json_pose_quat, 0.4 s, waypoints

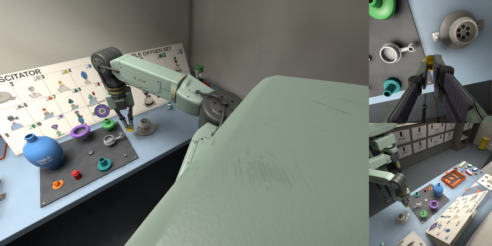R 653 -316 100, 1 1 -100, -57 -82 -1, 9. Base. Camera 204 -68 515, 43 -61 -67, -82 -57 0
{"arm": {"position": [0.653, -0.316, 0.100], "rotation": [0.005, -0.954, 0.300, -0.001], "gripper": 0.009}, "base": [0.000, 0.000, 0.000]}

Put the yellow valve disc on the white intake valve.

{"arm": {"position": [0.659, -0.386, 0.098], "rotation": [0.002, -0.915, 0.403, -0.007], "gripper": 0.006}}
